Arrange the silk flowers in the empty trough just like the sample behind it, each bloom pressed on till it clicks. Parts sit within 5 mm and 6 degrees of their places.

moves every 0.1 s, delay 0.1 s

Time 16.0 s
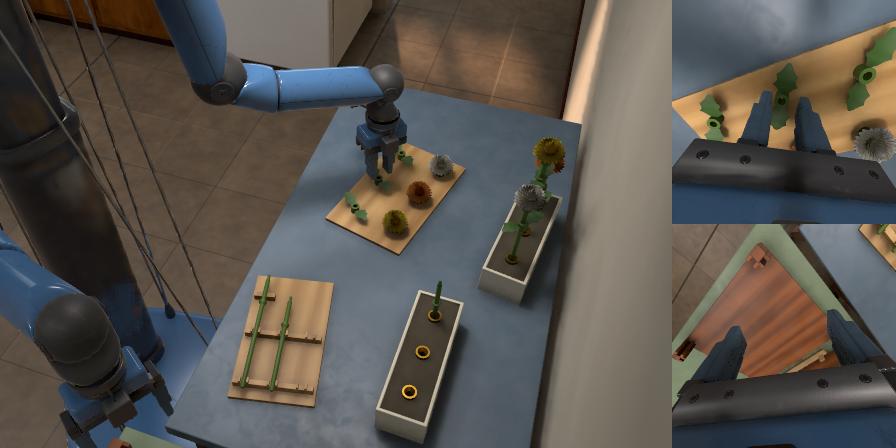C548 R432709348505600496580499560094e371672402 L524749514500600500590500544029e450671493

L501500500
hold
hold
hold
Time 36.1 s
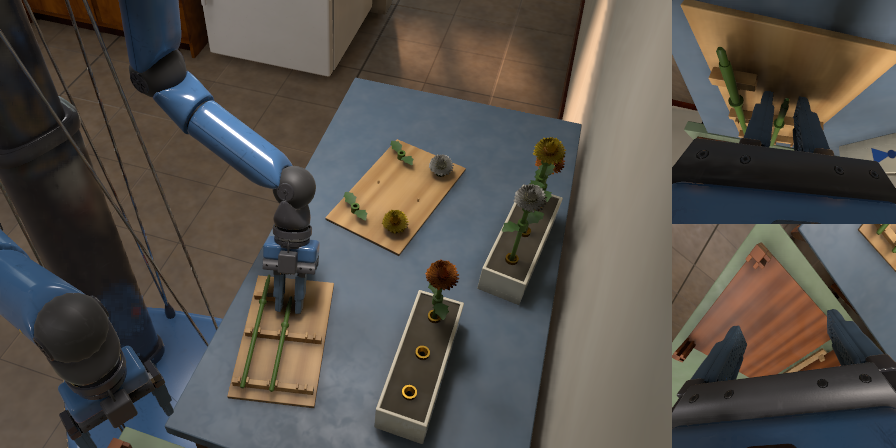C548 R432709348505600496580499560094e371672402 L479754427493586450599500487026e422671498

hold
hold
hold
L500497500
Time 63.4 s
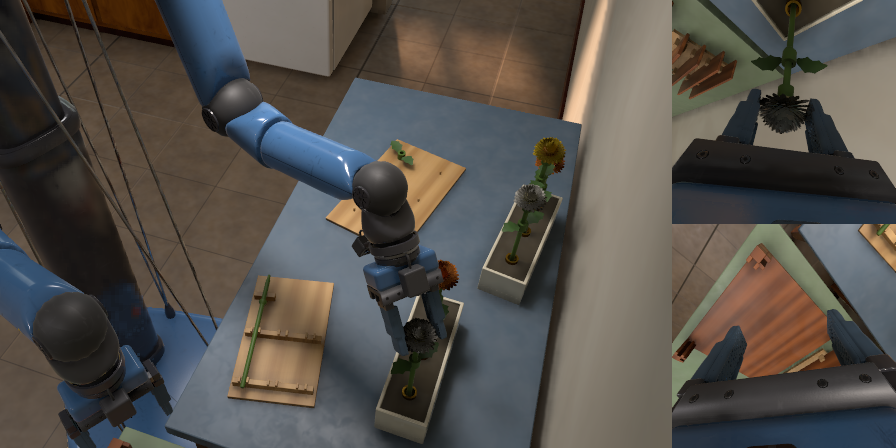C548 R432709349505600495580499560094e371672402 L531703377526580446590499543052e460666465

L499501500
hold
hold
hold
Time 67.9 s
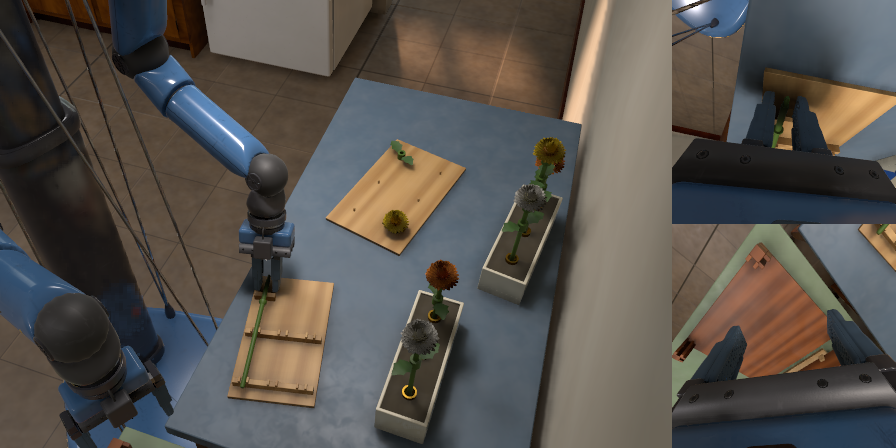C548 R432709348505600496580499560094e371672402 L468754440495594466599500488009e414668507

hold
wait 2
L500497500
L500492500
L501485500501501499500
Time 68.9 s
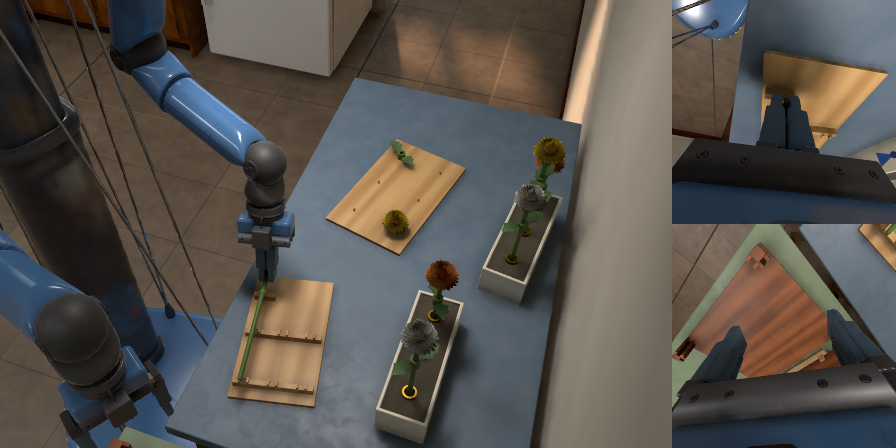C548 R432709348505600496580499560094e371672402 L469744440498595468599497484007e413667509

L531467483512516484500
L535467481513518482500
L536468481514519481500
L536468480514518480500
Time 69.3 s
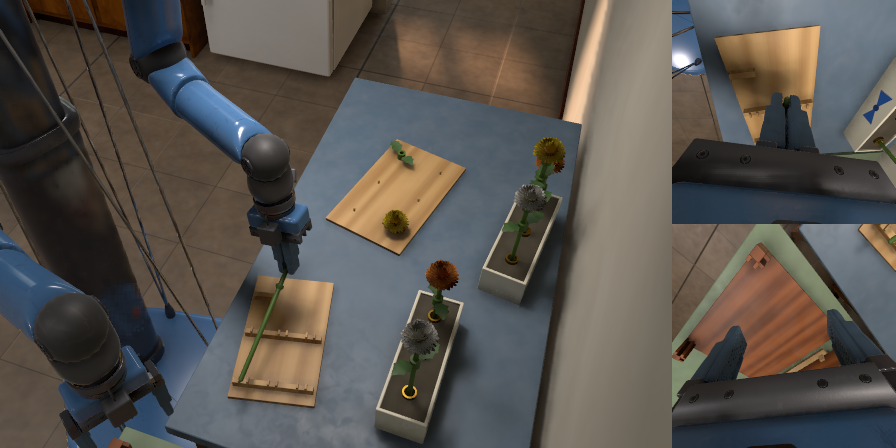C548 R432709348505600496580499560094e371672402 L482730433514598484589480459007e423670504

L536468480513518480500
L535467480513517480500
L535464479514517480500
L535461479514517480500
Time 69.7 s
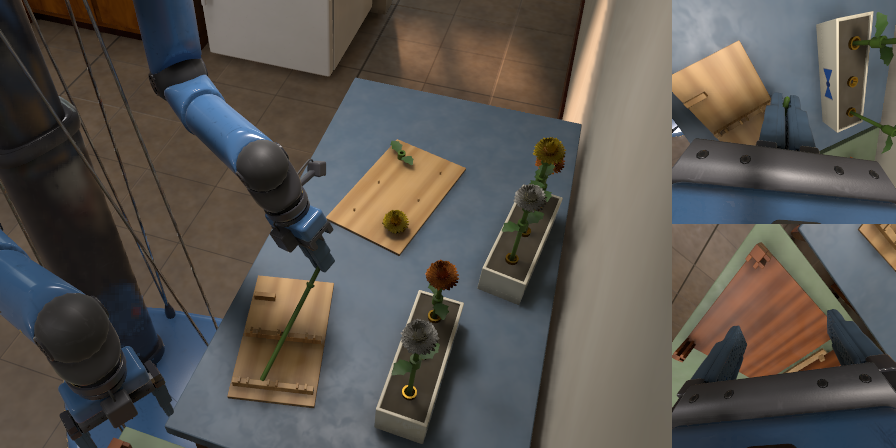C548 R432709348505600496580499560094e371672402 L498715424541591496566468432007e433672494

L534460479514517479500
L534459478514516479500
L533460478514515479500
L533464477515515479500
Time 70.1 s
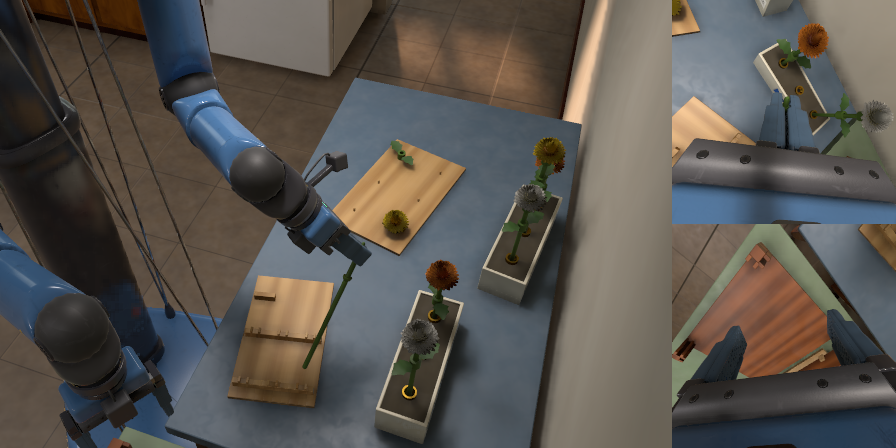C548 R432709348505600496580499560094e371672402 L515696413569572501532470410007e440672481

L533469477516515479500
L532476477515515480500
L530484477514514481500
L525491481512512484500
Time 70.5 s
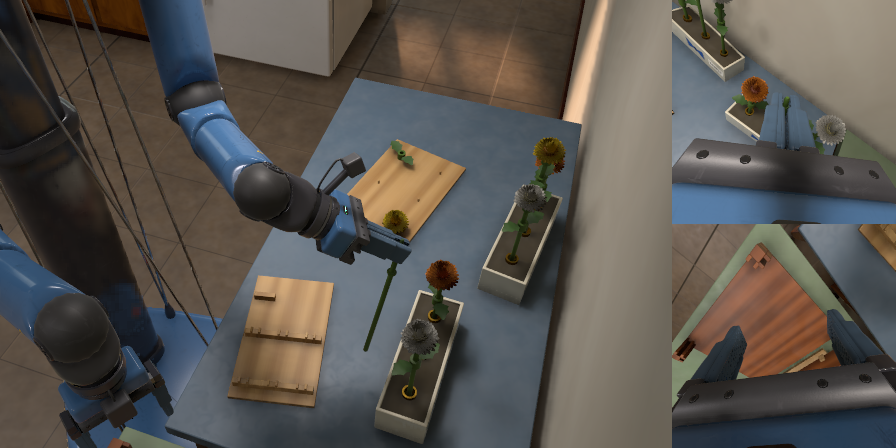C548 R432709348505600496580499560094e371672402 L529683403588547497503488401007e443671474

L518496487509508489500
L510499493505505494500
L503500497
hold
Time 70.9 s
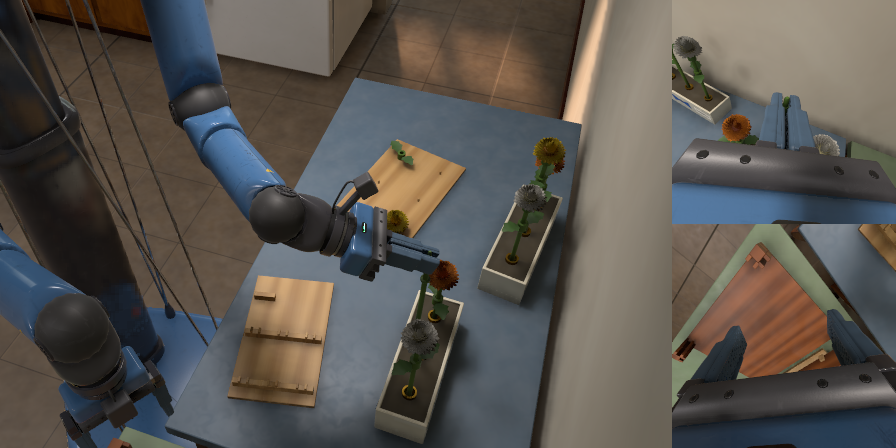C548 R432709348505600496580499560094e371672402 L536682397593535493492500400007e444670472

hold
hold
L505502500
L510505500
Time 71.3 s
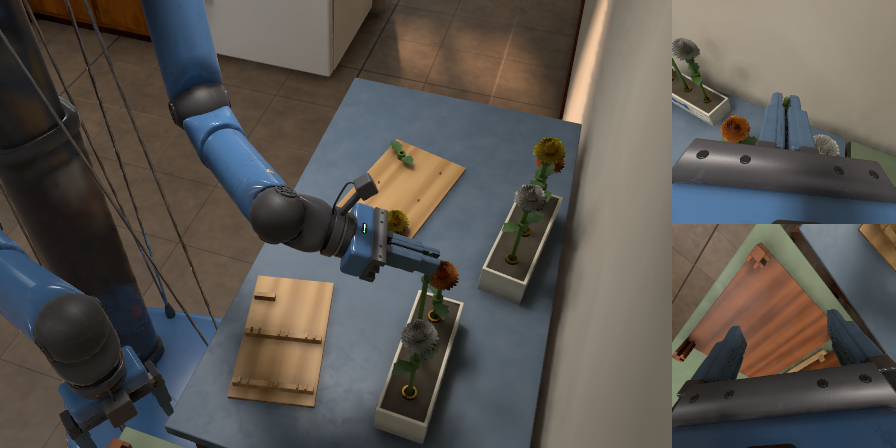C548 R432709348505600496580499560094e371672402 L536682397593535492491500400007e444670472

L508508500
L504510500
L502512500
L501514500
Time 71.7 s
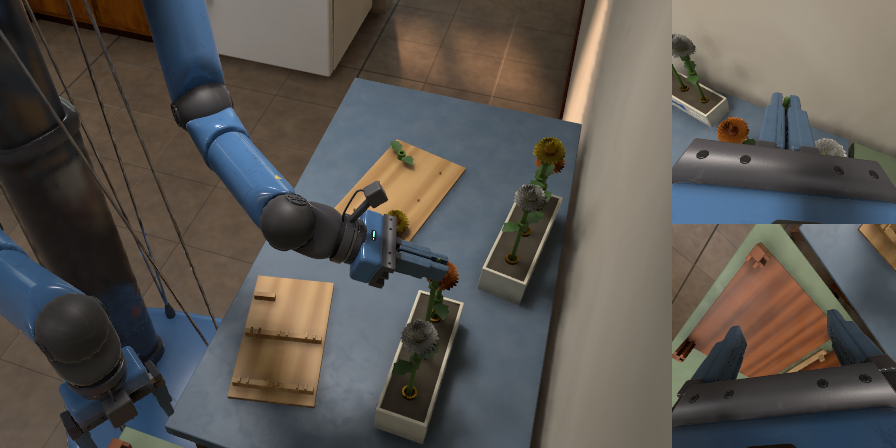C548 R432709348505600496580499560094e371672402 L539686397593535492492500400007e445670472

L500519500
L499523500
L500521500
L500517500
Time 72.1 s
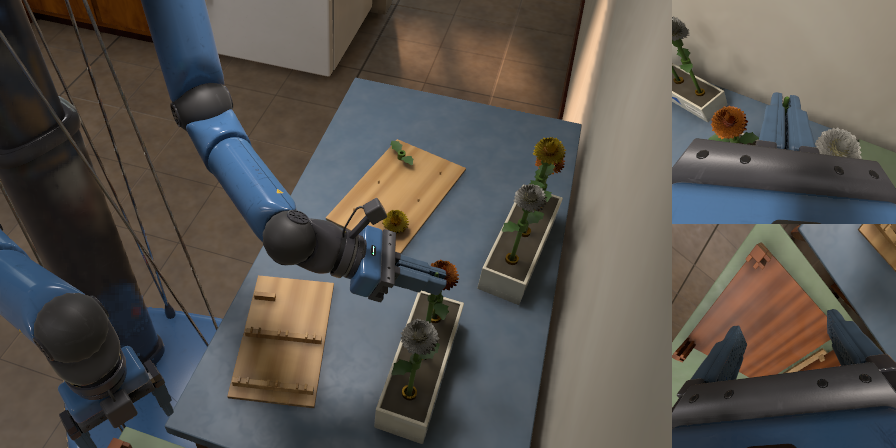C548 R432709348505600496580499560094e371672402 L539694397593535492492500400007e445670471

L500511500
L499506501
L499503501
hold
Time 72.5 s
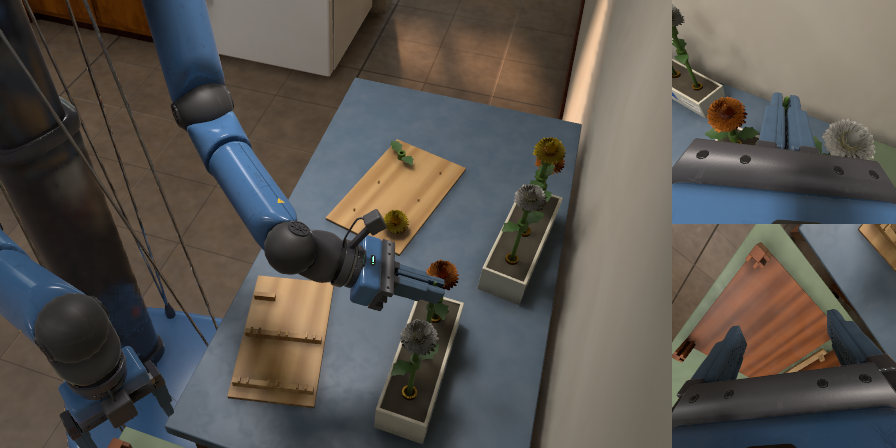C548 R432709348505600496580499560094e371672402 L539699397593535492491500400007e446670471

L500499500
L500499500501500500500
L500499500501500500519
hold
L500500501500500500500
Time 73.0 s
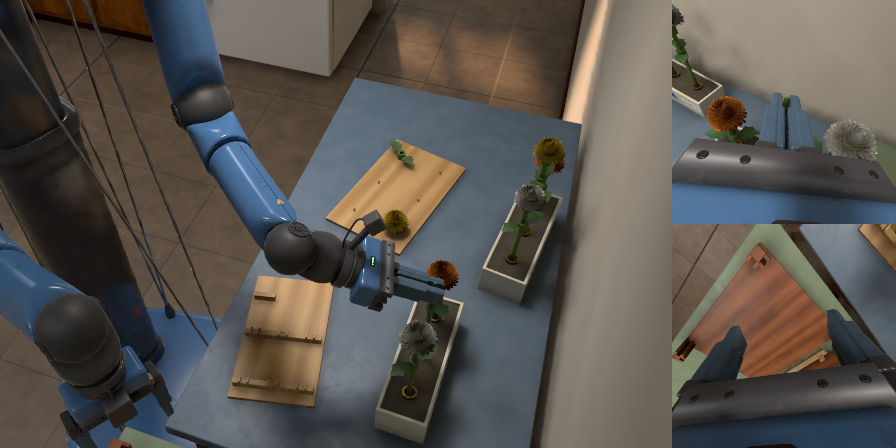C548 R432709348505600496580499560094e371672402 L539699397593535492491500400007e446670471

hold
hold
hold
L499499500
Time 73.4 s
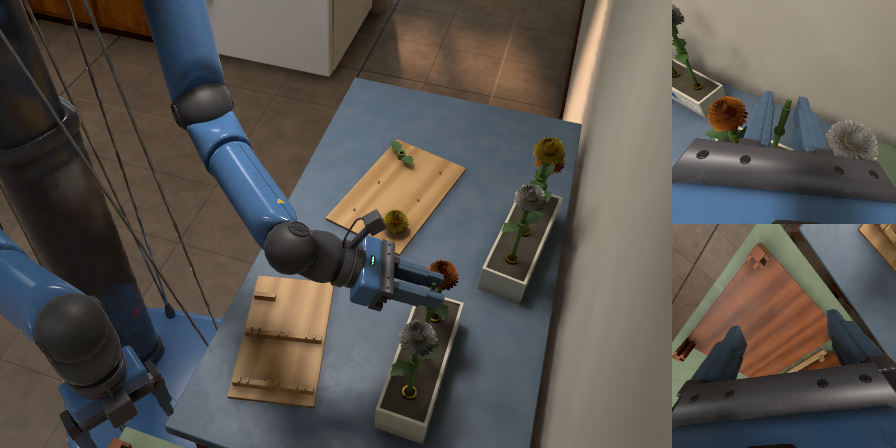C548 R432709348505600496580499560094e371672402 L539699397593535492491500400026e446670471

L495497500
L489495501
L483492505499498500500
L480491509497495501500
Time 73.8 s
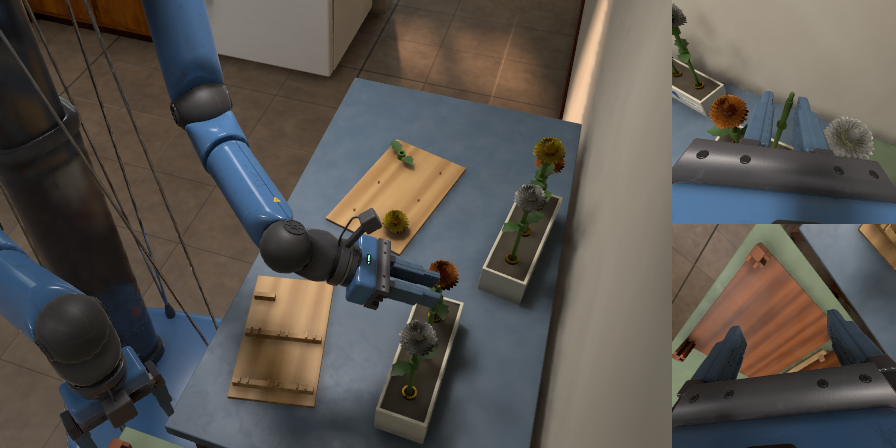C548 R432709348505600496580499560094e371672402 L537698397593535492491500400026e445670472

L483496517493489502500
L491501525489482502500
L497506531486478502500
L501508534484475502500
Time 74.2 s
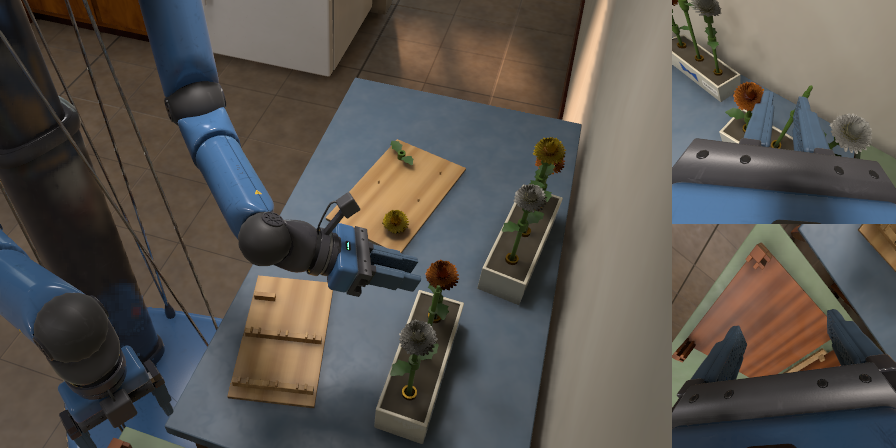C548 R432709348505600496580499560094e371672402 L530696405593537504508490401026e442671475

L502509536483474500500
L502509535483474499500
L501508535483474497500
L501507534483475496500
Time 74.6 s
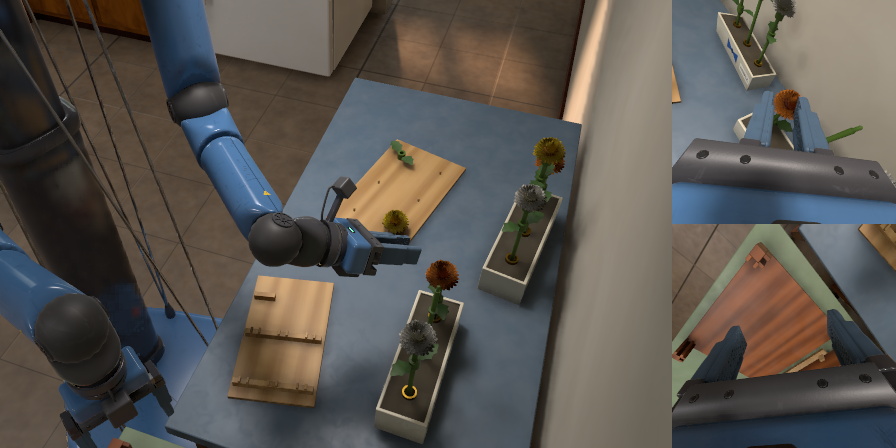C548 R432709348505600496580499560094e371672402 L531700422585542531547463420026e444671474

L501508534484475495500
L501508533484475494500
L501508532484475493500
L501508533483475492503
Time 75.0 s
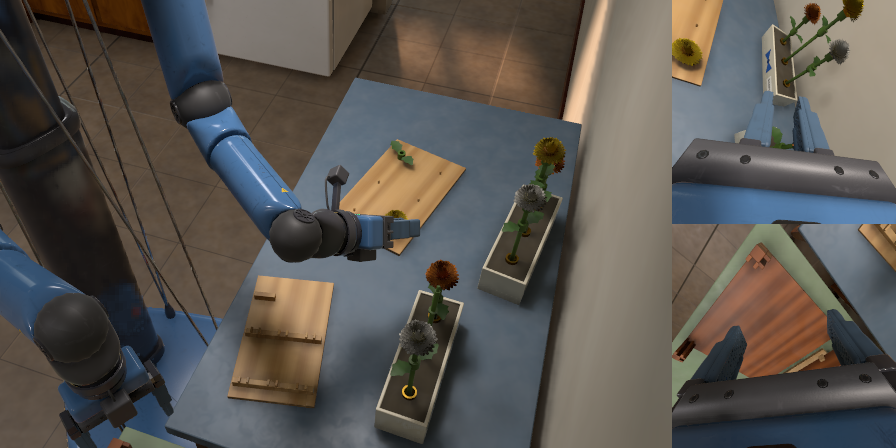C548 R432709348505600496580499560094e371672402 L531704437573546550568442455026e445670474

L501508533484476490500
L500508532484476489500
L500508531484476489500
L501508531484476489503
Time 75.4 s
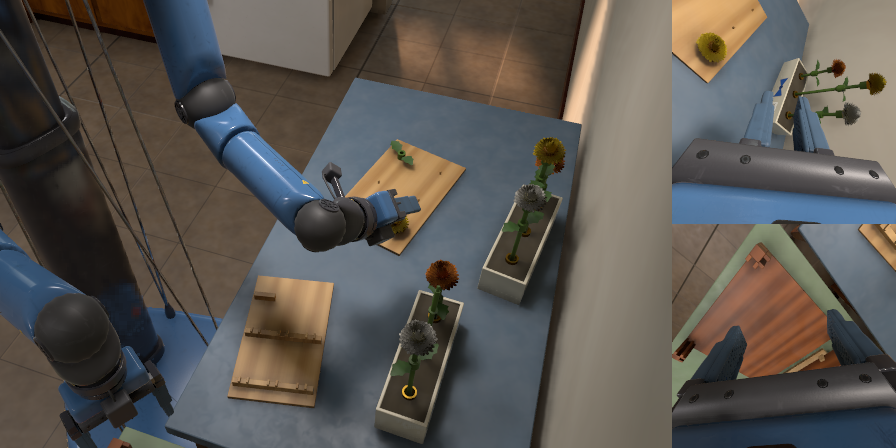C548 R432709348505600496580499560094e371672402 L532708451559550563566425497028e447671476

L502509530485477488500
L502509530485477487500
L501509529485477487500
L501509529485477487500
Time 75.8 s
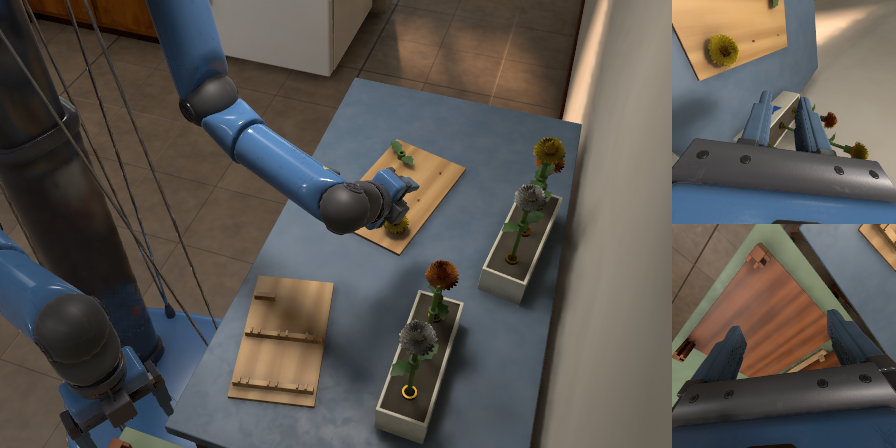C548 R432709348505600496580499560094e371672402 L533711463547556569549419532029e447671478

L501509529485477487500
L501509529485477487500
L502510528485477486500
L502511528486477486500
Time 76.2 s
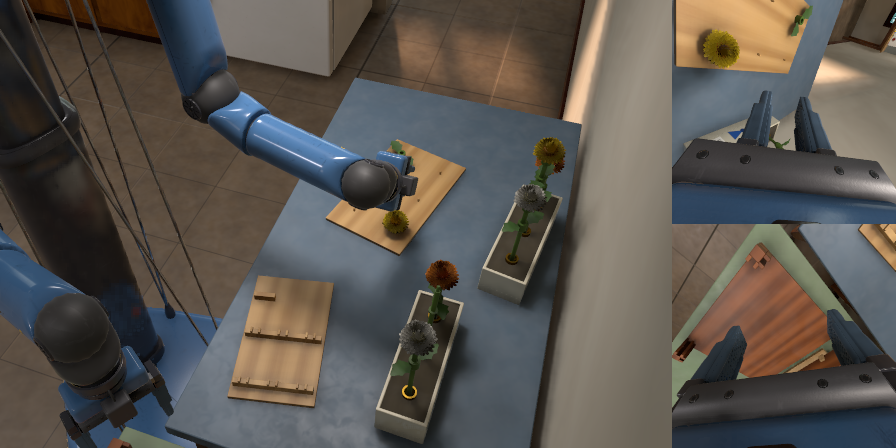C548 R432709348505600496580499560094e371672402 L533715476534564569516424563029e448671481

L502511527486477487500
L502511527486476487500
L502511527486476487500
L502511526486476487500
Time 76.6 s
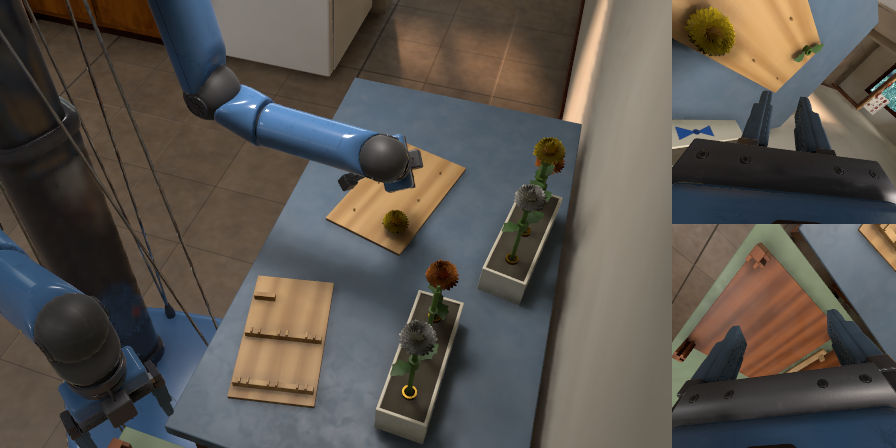C548 R432709348505600496580499560094e371672402 L534721488524573565476440576029e448671483

L502511526486476487500
L502511526486476488500
L502511525486476489500
L502511524486476490500
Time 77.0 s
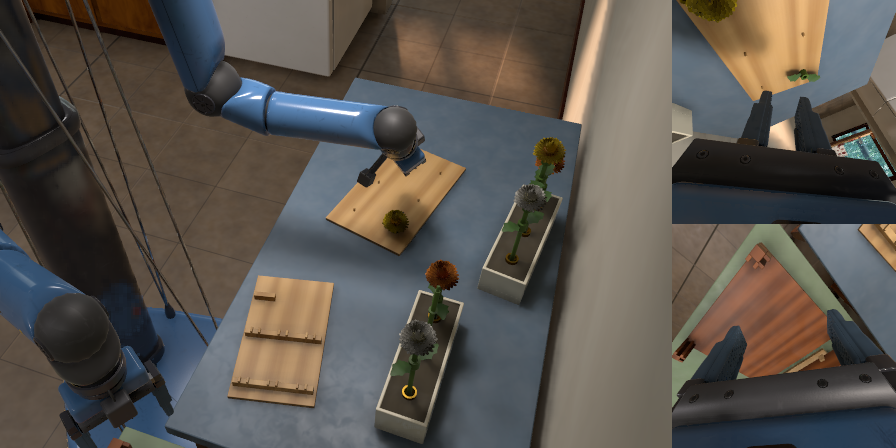C548 R432709348505600496580499560094e371672402 L535726500516582555438465570029e448671486

L502512525486475491500
L502511525486474491500
L502511524486474492500
L502511523486474493500
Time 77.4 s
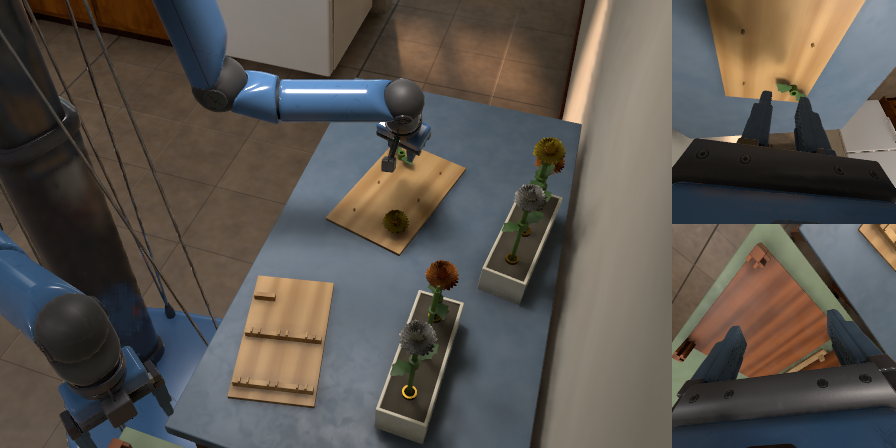C548 R432709348505600496580498560094e371672402 L536731511510591541412489546029e451671489

L502511524486474494500
L502511524487474496500
L502510523487473497500
L503510523487473497500
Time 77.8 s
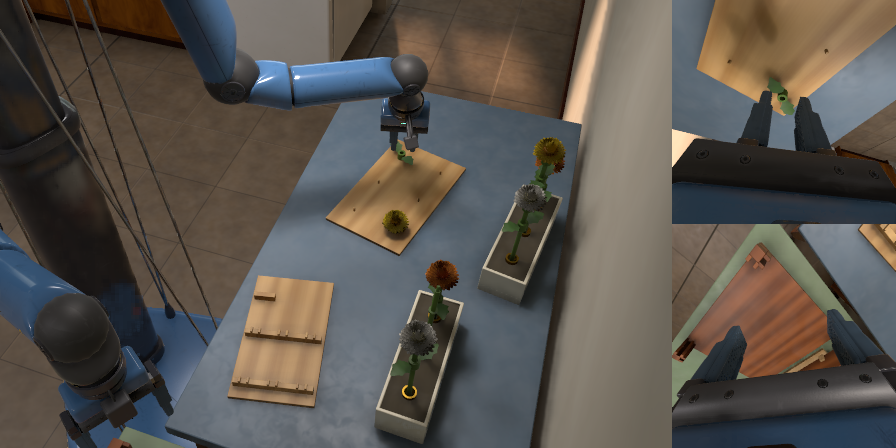C548 R432709348505600496580498560094e371672402 L537736521505597524400503508029e456670493

L502511522487474499500
L502512521488475500500
L501515516491481500500
L501518510495488500500
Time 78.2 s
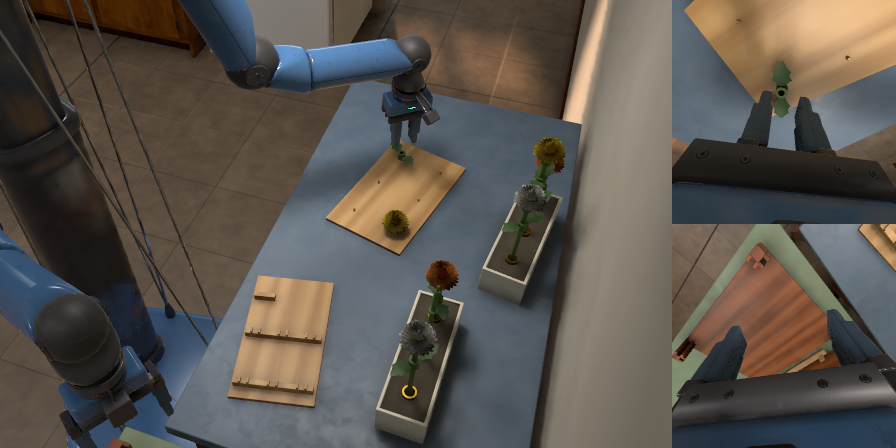C548 R432709348505600496580498560094e371672402 L538741531501600505406502467029e465667500

L500516504498494500500
L500511501
L500506500500500500500
hold
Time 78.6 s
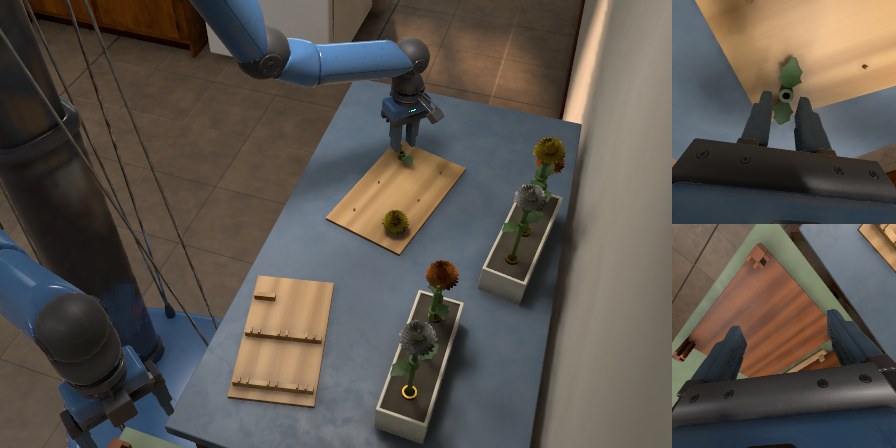C548 R432709348505600496580499560094e371672402 L539748534500600500410500456029e469665503

hold
hold
L499505499
L498511499
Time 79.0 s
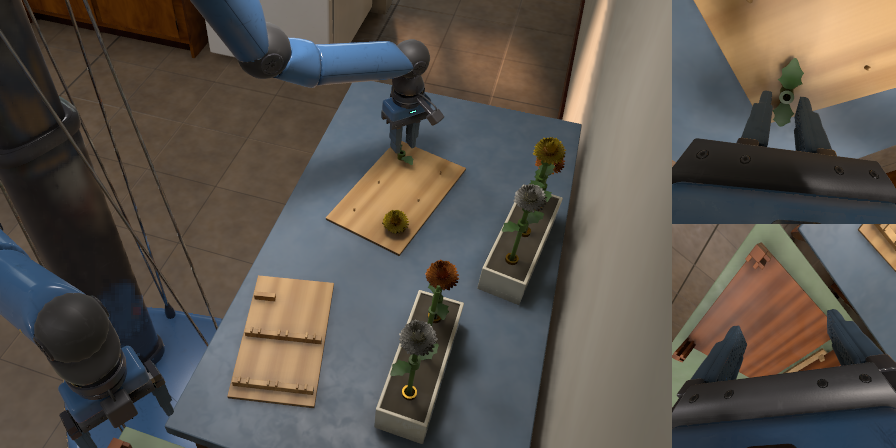C548 R432709348505600496580499560094e371672402 L538750534500600500410500456029e469665504

L499514499
L499513500
L500508500
hold
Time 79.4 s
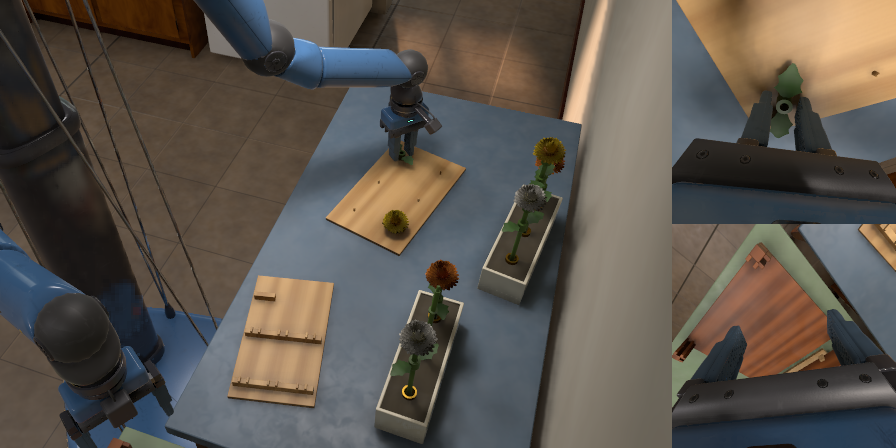C548 R432709348505600496580499560094e371672402 L538755533500600500410500456029e471664504

hold
hold
L499499500500500500497
hold
L500500500
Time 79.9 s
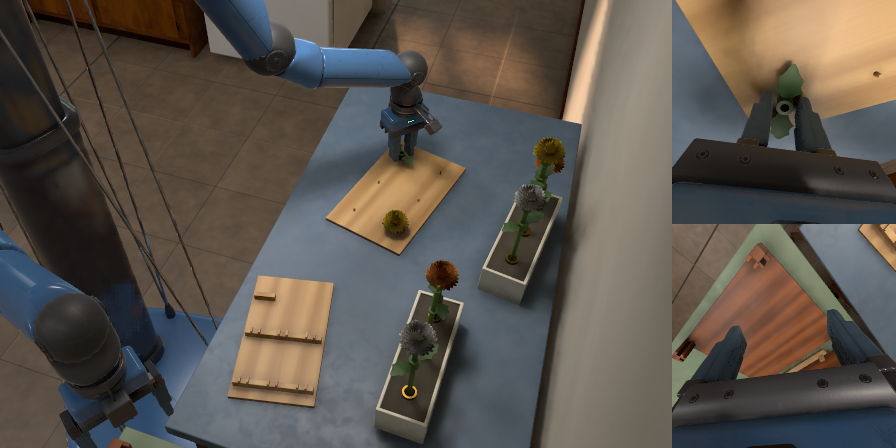C548 R432709348505600496580499560094e371672402 L538755533500600500410500456029e471664504

hold
L500500500500500500497
hold
L500499500500500500497
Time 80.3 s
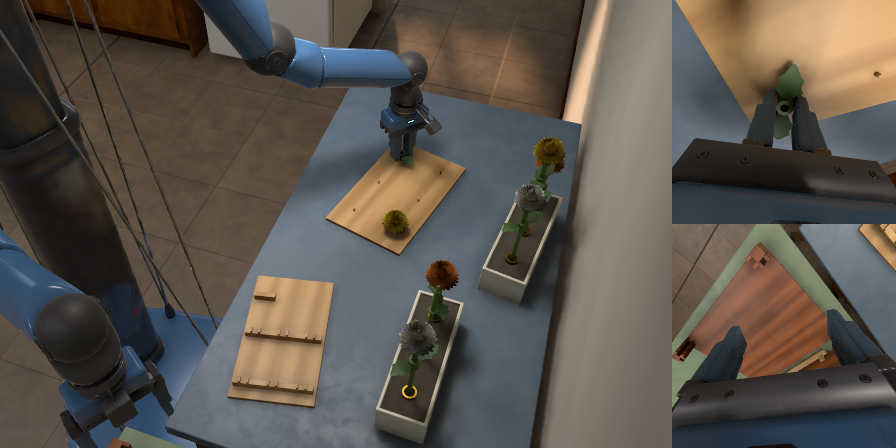C548 R432709348505600496580499560094e371672402 L538755533500600500410500456023e471664504

hold
L500500500500500500497
hold
L500500500500500500497
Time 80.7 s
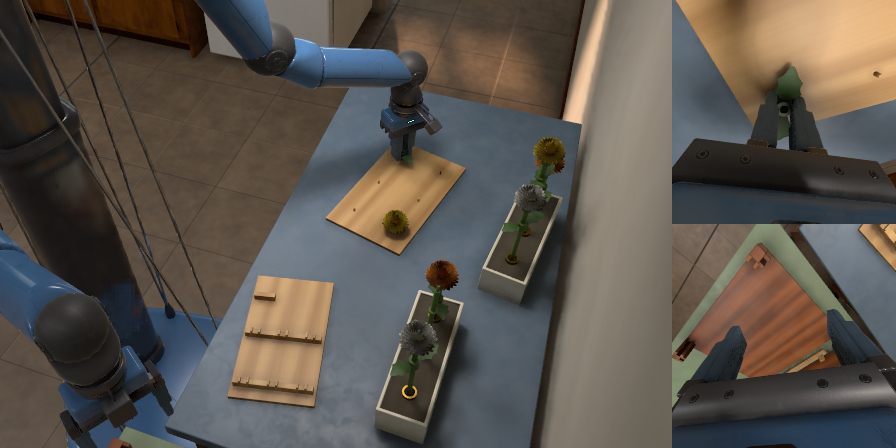C548 R432709348505600496580499560094e371672402 L538755533500600500410500456016e471664504

hold
L500497500500500500497
L500493500
L500486495500501500497
L502478486500503500500
L503475473499505500497
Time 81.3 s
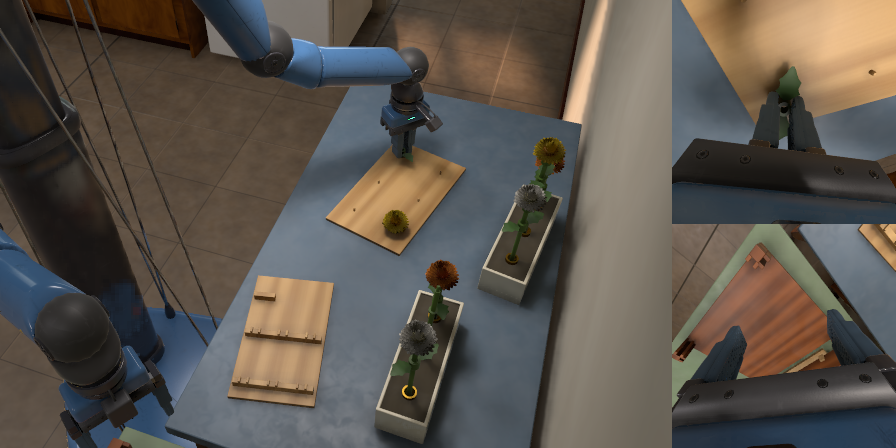C548 R432709348505600495580499560094e371672402 L538750532500600500410500457015e468665502

L505474460499507501500
L505475451499509501500
L506475447499510500500
L505476445498510500500
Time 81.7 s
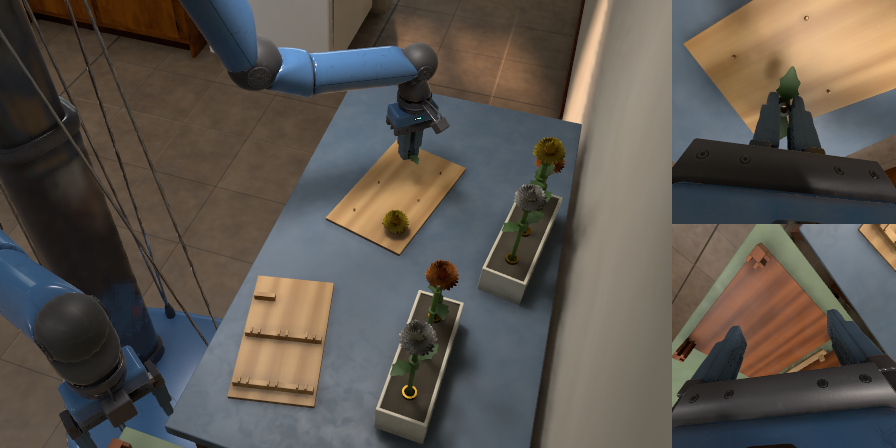C548 R432709348505600495580499560094e371672402 L540740517499600499406499466015e465667497

L504476445498510501497
L504476445498510501500
L503476445499510500500
L503476445499510500500
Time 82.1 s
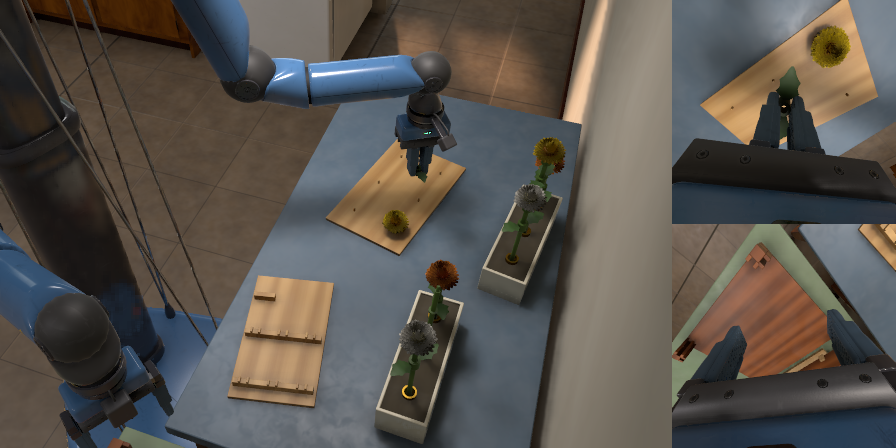C548 R432709348505600495580499560094e371672402 L542730492499600498402498481014e463668490

L504475445499510500500
L505474446499510500500
L505474446499510500500
L506473447499510500500
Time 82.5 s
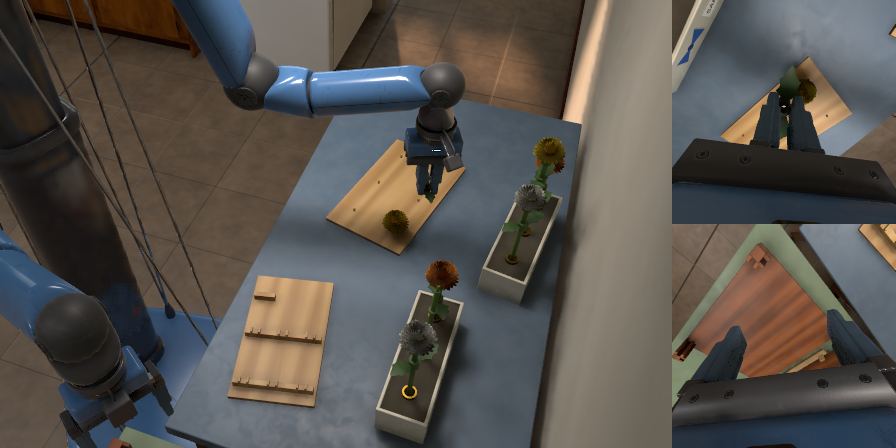C548 R432709348505600495580499560094e371672402 L544717465499600497400499498014e467666482

L507472447499509500500
L507473447499509500500
L507473447500510500500
L506473447500510500500
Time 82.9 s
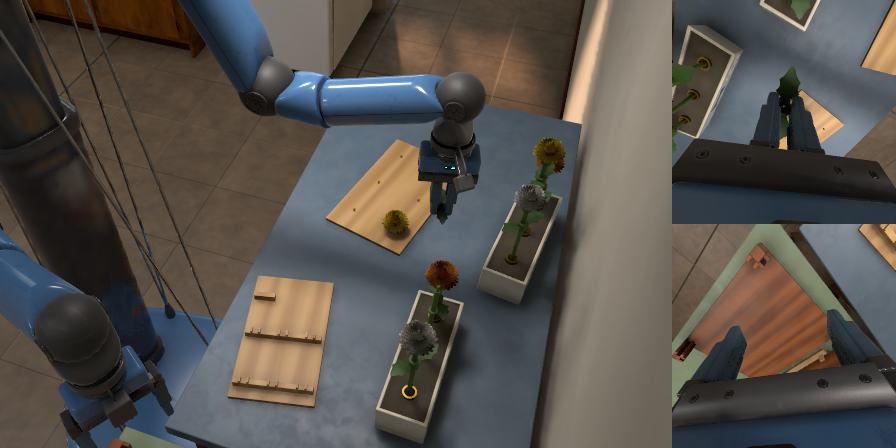C548 R432709348505600495580499560094e371672402 L546707445499600497401499511014e474663474

L504474446500510499500
L501477446500511499500
L499479446501511499500
L495481446501511499500
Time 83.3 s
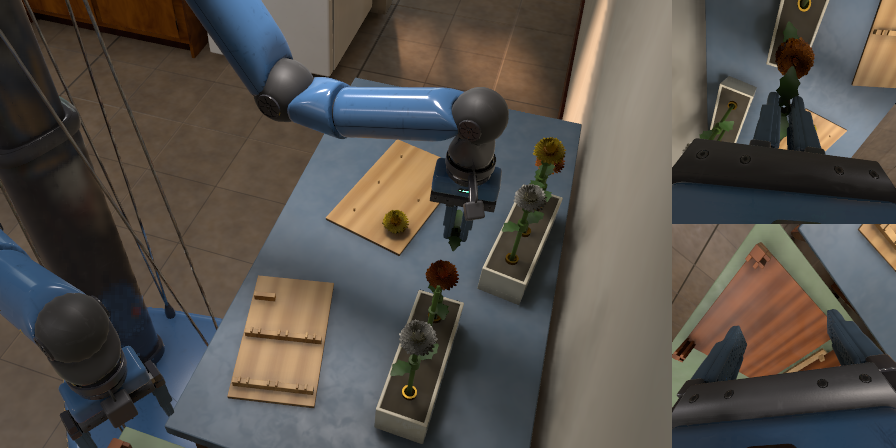C548 R432709348505600495580499560094e371672402 L548694418499600498404500529014e483653458

L492484448501512499500
L491489457501510500500
L493493470500507500500
L496497483499504500500
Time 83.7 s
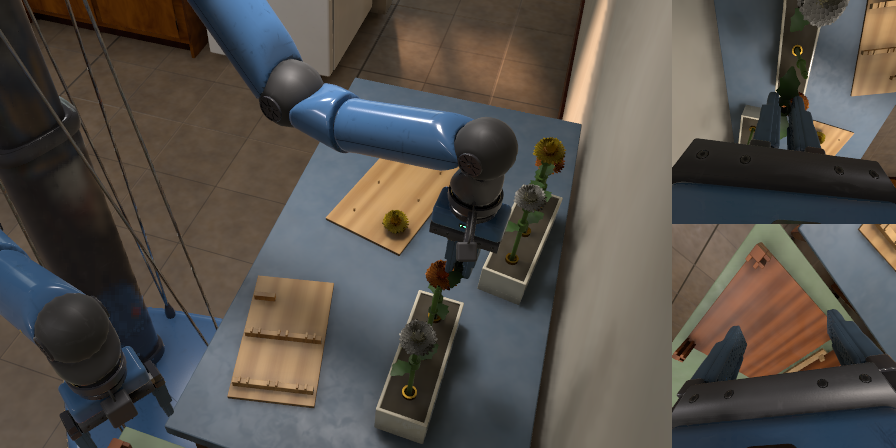C548 R432709348505600496580499560094e371672402 L545689399500600501409500542014e485646448

L498499494
hold
L500499501500500500500
hold
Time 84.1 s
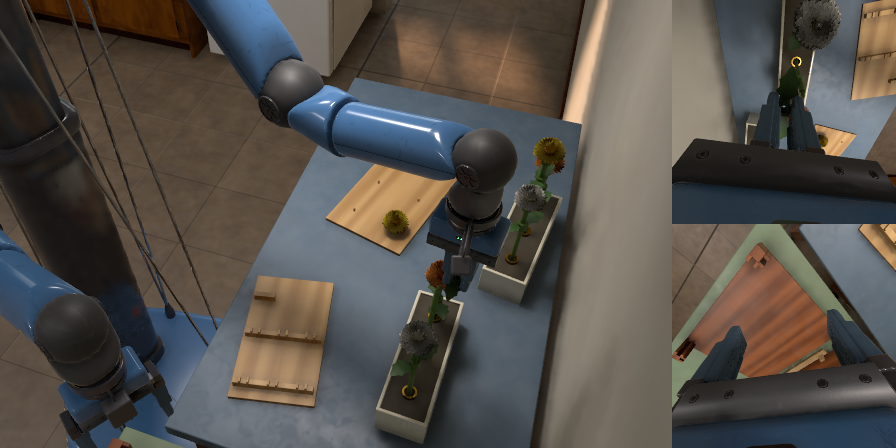C548 R432709348505600496580499560094e371672402 L544688394500600500411500546014e485644446

L496500501
L490501504
L486503506
L487503506
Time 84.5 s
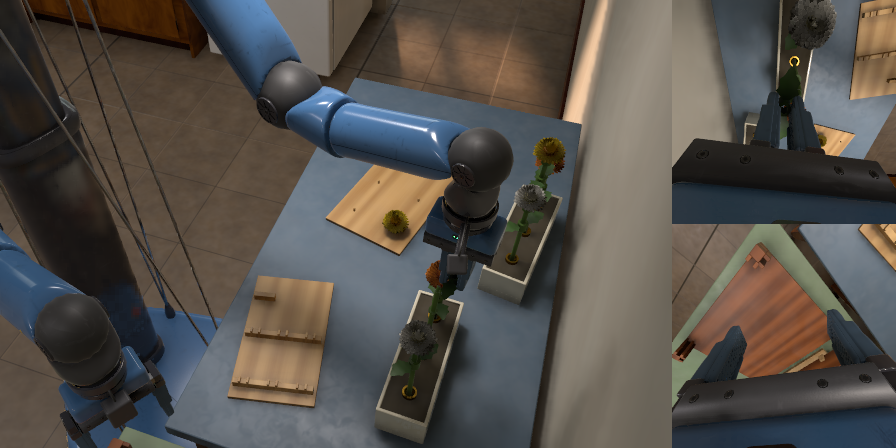C548 R432709348505600496580499560094e371672402 L542688395500600500411500546014e483646447

L491505504
L496506502
L499509500501501500500
L500512500
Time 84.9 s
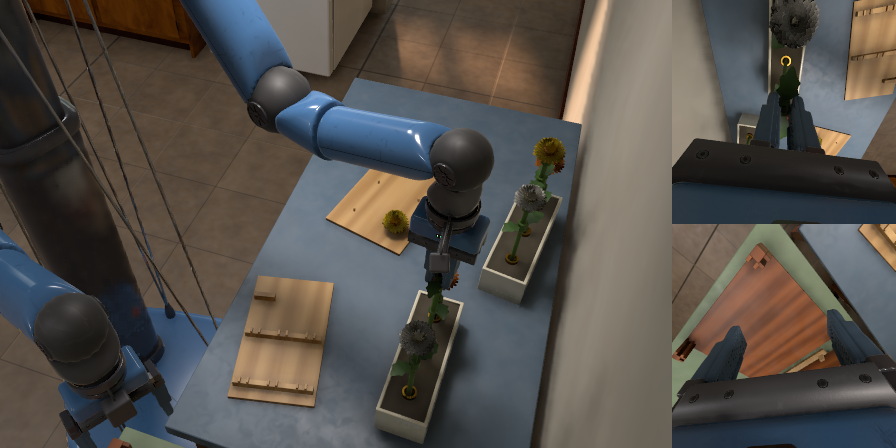C548 R432709348505600496580499560094e371672402 L538690397500600500411500546014e480650449

L499514501500500500500
L498516502
L497519502
L497523502
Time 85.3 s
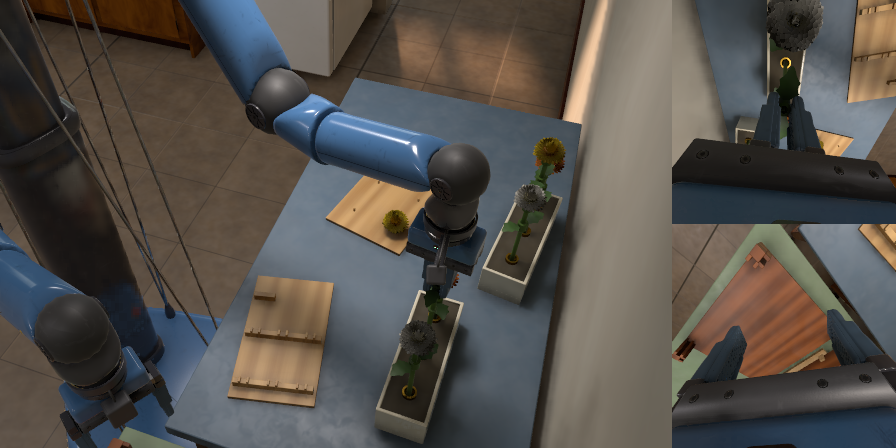C548 R432709348505600496580499560094e371672402 L538697397500600501411500546014e479651450

L498523502
L499519501
L500513500
L500506500500500499507
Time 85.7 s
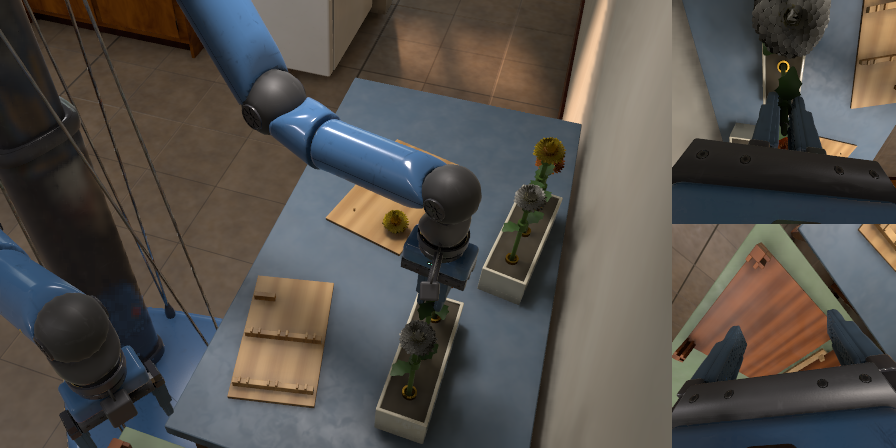C548 R432709348505600496580499560094e371672402 L537706398500600501411500546016e478652451

hold
hold
hold
L500501500500500501507
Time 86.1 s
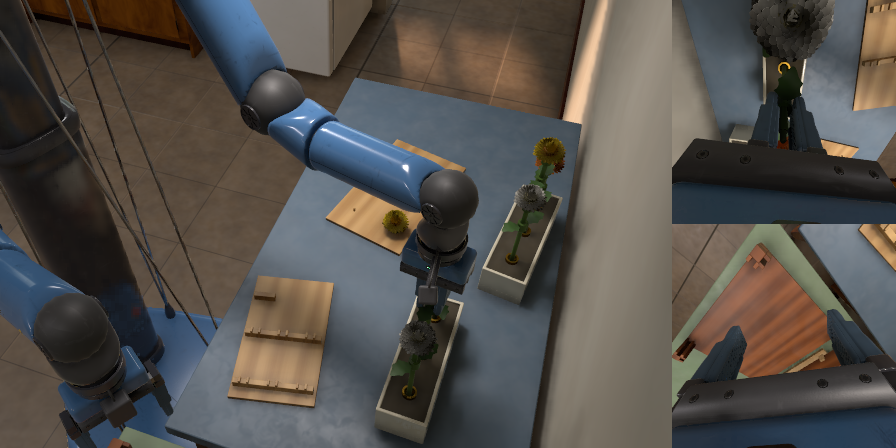C548 R432709348505600496580499560094e371672402 L537707397501600500411501546017e477653451

hold
hold
hold
L500501501500500500515
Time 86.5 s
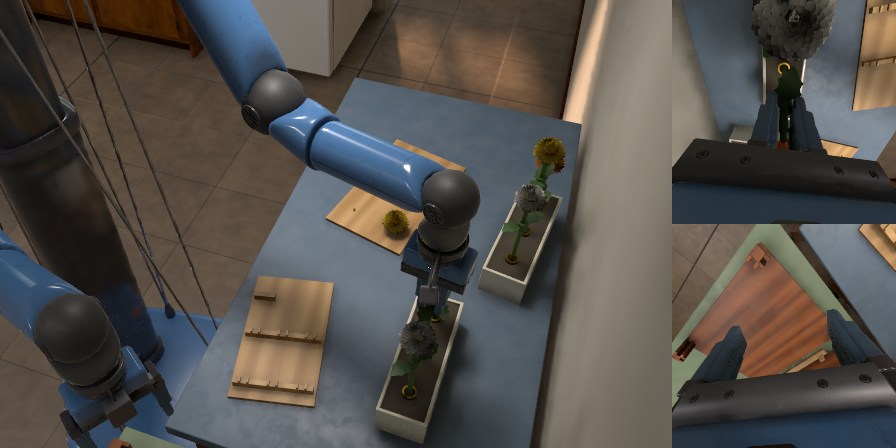C548 R432709348505600496580499560094e371672402 L537707397500600500411500546017e478652451

hold
hold
hold
L499497500
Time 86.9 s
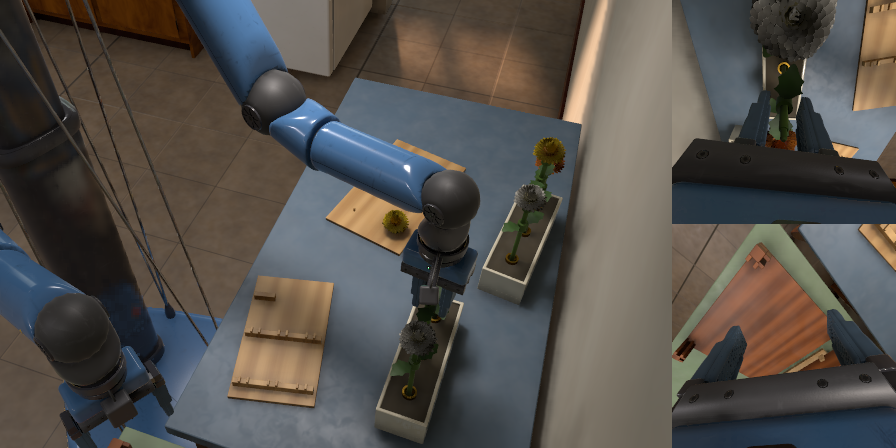C548 R432709348505600496580499560094e371672402 L537708397500600500411500546032e478652451

L499489500
L500481501
L503484505
L505491511
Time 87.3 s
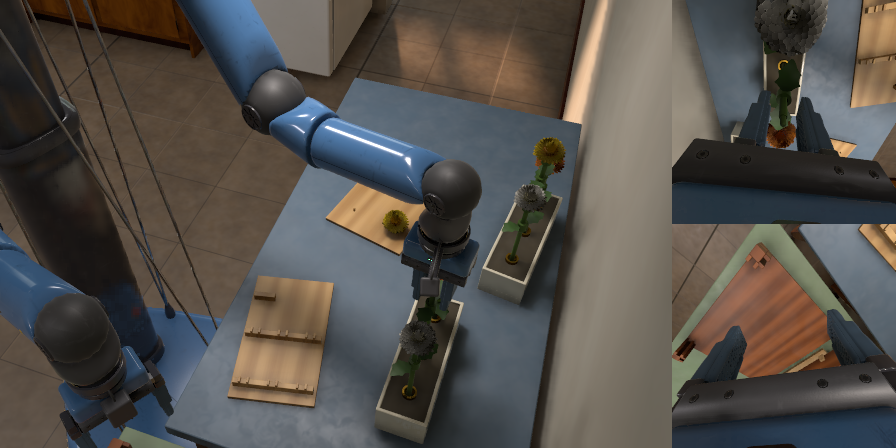C548 R432709348505600496580499560094e371672402 L537702398500600500411500546032e478652451

L508494521501500500500
L511494530502500499500
L508496540504500497500
L502500547506501496500
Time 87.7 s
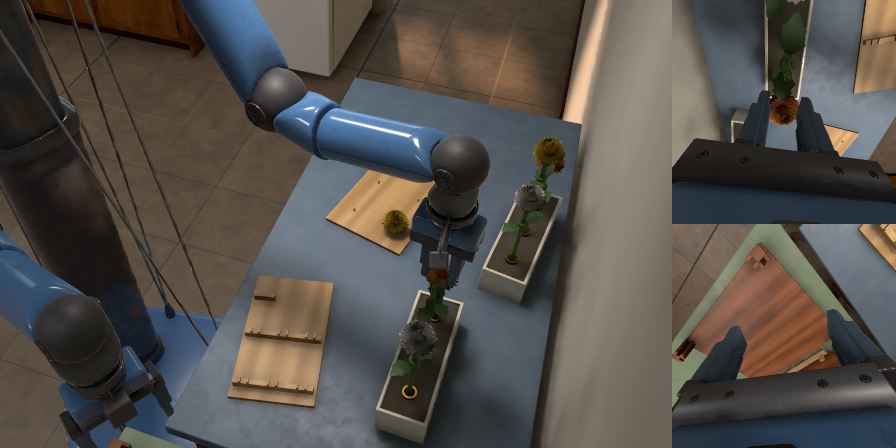C548 R432709348505600496580499560094e371672402 L541700408502600502411500546032e478654455

L496508552509501494500
L492516553511501493540
L489524551512502493540
L488529549512503493540
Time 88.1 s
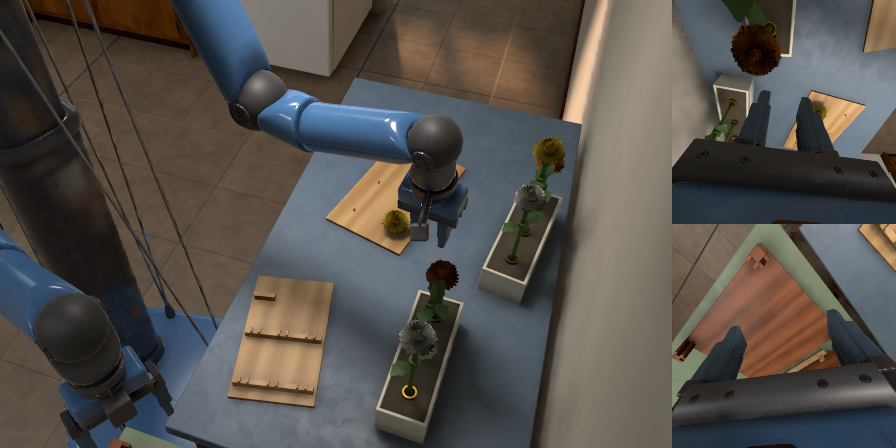C548 R432709348505600496580499560094e371672402 L538706434512598518413502548032e466664468

L487532547512503493540
L487534545512503493532
L487534545512503493500
L487532545512503493500
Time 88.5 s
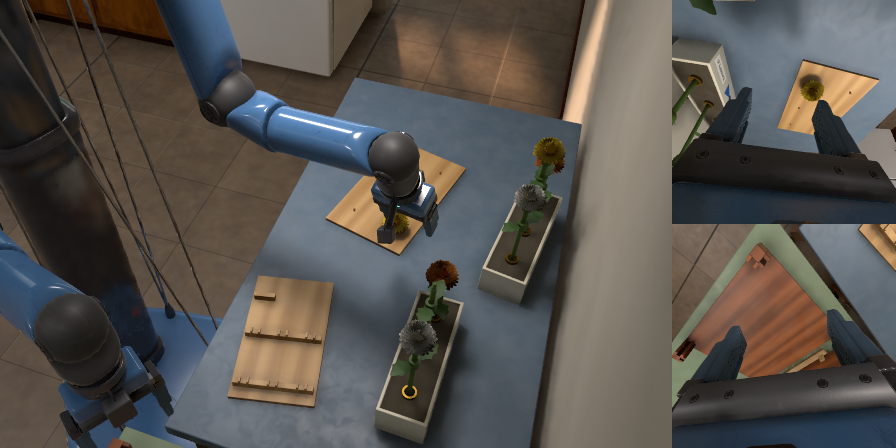C548 R432709348505600496580499560094e371672402 L533719452522592532415502552074e456669476

L487532543511503494500
L488532539510503495500
L492529531508502496500
L496526521505502498500
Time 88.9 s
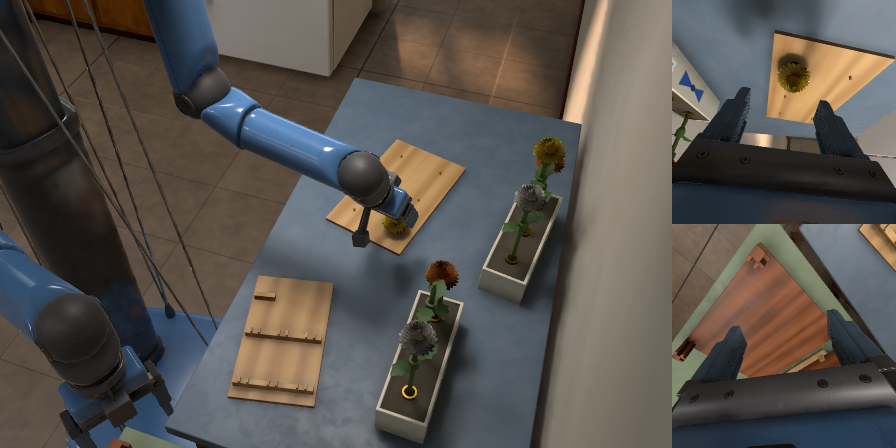C548 R432709348505600496580499560094e371672402 L528733470531584545417501556074e443672484

L500519512502501499500
L501513505
L501506501
hold
